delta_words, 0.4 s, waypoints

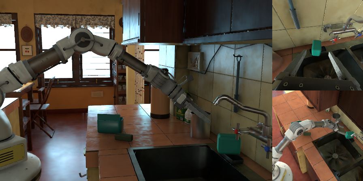R 282 269 1019, 77 62 -15, -19 -1 -98, 80. Camera 599, 0 15 99, 100 0 0

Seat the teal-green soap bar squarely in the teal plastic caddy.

R right 10 down 8 near 1 tipright 1 close 10
